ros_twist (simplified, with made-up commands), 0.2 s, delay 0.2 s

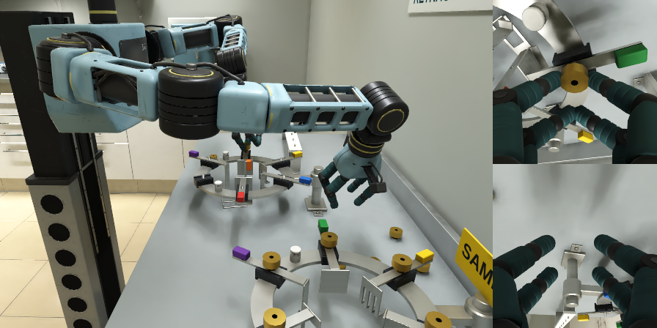R 592 -220 112, -9 37 -92, -98 -22 0, 35, tips 19 -26 131, 19 26 131, -19 26 131, -19 -26 131. L 397 35 135, 23 -9 -97, 34 94 -1, 18, tips 18 17 130, 19 -18 130, -19 -5 126, -19 5 126. Base. Camera 408 -861 452, -3 92 -39, 100 3 0

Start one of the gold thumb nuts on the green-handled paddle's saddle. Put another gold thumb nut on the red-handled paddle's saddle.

right_twist: {linear: {x: 0.076, y: 0.002, z: -0.029}, angular: {x: 0.21, y: -0.13, z: -2.01}}
right_gripper: {position: 0.036}
right_thumb: {thumb_x: 0.000, thumb_y: 0.000, thumb_z: 0.000}
right_index: {index_x: 0.000, index_y: 0.000, index_z: 0.000}
right_middle: {middle_x: 0.000, middle_y: 0.000, middle_z: 0.000}
right_ring: {ring_x: 0.000, ring_y: 0.000, ring_z: 0.000}
left_twist: {linear: {x: 0.000, y: 0.000, z: 0.000}, angular: {x: 0.00, y: 0.00, z: 0.00}}
left_gripper: {position: 0.004}
left_thumb: {thumb_x: 0.000, thumb_y: 0.000, thumb_z: 0.000}
left_index: {index_x: 0.000, index_y: 0.000, index_z: 0.000}
left_middle: {middle_x: 0.000, middle_y: 0.000, middle_z: 0.000}
left_ring: {ring_x: 0.000, ring_y: 0.000, ring_z: 0.000}
cmd_vel: {linear: {x: 0.000, y: 0.000}, angular: {z: 0.00}}
